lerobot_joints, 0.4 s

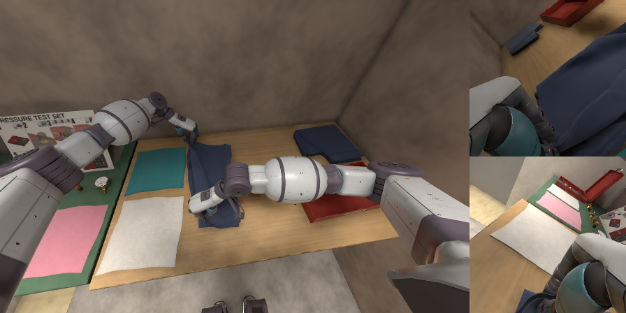R joints 66 39 -85 125 57 -49 -5, 397 84 59, -1 8 -100, 4 100 8, 0, tips 21 46 154, 25 66 155, 9 56 79. L joints 81 32 -72 59 106 -70 -76, 809 158 74, 0 -1 -100, 4 100 -1, 0, tips 22 -45 153, 32 -62 155, 6 -61 153. Torso joints 526. Base. Camera 157 -9 696, 64 -7 -77, -12 -99 0
{"right_j1.pos": 66.2, "right_j2.pos": 39.1, "right_j3.pos": -84.7, "right_j4.pos": 124.9, "right_j5.pos": 57.0, "right_j6.pos": -49.5, "right_j7.pos": -4.7, "right_grip.pos": 0, "right_thumb_x.pos": 21.4, "right_thumb_y.pos": 46.4, "right_thumb_z.pos": 153.7, "right_index_x.pos": 24.8, "right_index_y.pos": 65.8, "right_index_z.pos": 155.4, "right_middle_x.pos": 8.6, "right_middle_y.pos": 55.8, "right_middle_z.pos": 78.6, "left_j1.pos": 80.8, "left_j2.pos": 31.6, "left_j3.pos": -72.1, "left_j4.pos": 59.3, "left_j5.pos": 106.0, "left_j6.pos": -69.9, "left_j7.pos": -75.6, "left_grip.pos": 0, "left_thumb_x.pos": 22.0, "left_thumb_y.pos": -44.9, "left_thumb_z.pos": 153.4, "left_index_x.pos": 31.8, "left_index_y.pos": -61.7, "left_index_z.pos": 154.7, "left_middle_x.pos": 6.3, "left_middle_y.pos": -61.3, "left_middle_z.pos": 153.2, "t1.pos": 525.7, "forward.pos": 0.0, "left.pos": 0.0, "turn_left.pos": 0.0}

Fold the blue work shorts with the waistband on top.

{"right_j1.pos": 64.8, "right_j2.pos": 37.9, "right_j3.pos": -85.4, "right_j4.pos": 123.4, "right_j5.pos": 55.1, "right_j6.pos": -48.7, "right_j7.pos": -4.7, "right_grip.pos": 0, "right_thumb_x.pos": 25.1, "right_thumb_y.pos": 78.7, "right_thumb_z.pos": 139.9, "right_index_x.pos": 31.6, "right_index_y.pos": 32.7, "right_index_z.pos": 139.7, "right_middle_x.pos": 8.7, "right_middle_y.pos": 54.9, "right_middle_z.pos": 79.4, "left_j1.pos": 79.9, "left_j2.pos": 31.4, "left_j3.pos": -73.1, "left_j4.pos": 57.2, "left_j5.pos": 107.0, "left_j6.pos": -68.9, "left_j7.pos": -78.3, "left_grip.pos": 0, "left_thumb_x.pos": 25.0, "left_thumb_y.pos": -76.3, "left_thumb_z.pos": 140.5, "left_index_x.pos": 27.9, "left_index_y.pos": -40.5, "left_index_z.pos": 144.6, "left_middle_x.pos": 6.8, "left_middle_y.pos": -55.2, "left_middle_z.pos": 149.3, "t1.pos": 525.8, "forward.pos": 0.2, "left.pos": 0.0, "turn_left.pos": 0.0}
